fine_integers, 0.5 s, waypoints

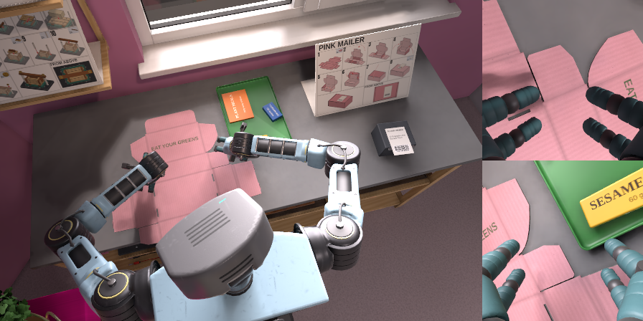R 546 -93 838, 41 12 -91, -45 -84 -31, 88, tips 19 -53 131, 19 52 131, -19 52 131, -19 -52 131. L 528 229 836, 32 29 -90, 91 -35 21, 41, tips 19 28 113, 19 -28 113, -19 -29 113, -19 28 113. Base. Camera -10 -2 1956, 41 -10 -91, -25 -97 -1
54612,-9344,83779,-27558,7657,-5409,8829,1858,-5257,13066,1857,5192,13108,-1857,5236,13055,-1857,-5187,13087,52792,22875,83647,-24449,-17575,-6841,4071,1857,2843,11263,1857,-2847,11266,-1857,-2898,11311,-1857,2846,11265,0,0,0

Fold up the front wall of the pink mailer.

56190,-7311,84814,-22694,17032,-1330,8868,1857,-5256,13074,1857,5265,13129,-1857,5325,13072,-1857,-5259,13108,49268,10269,84270,-27629,-17935,-3834,4060,1857,2825,11251,1857,-2894,11264,-1857,-2897,11294,-1857,2893,11263,1,-5,0
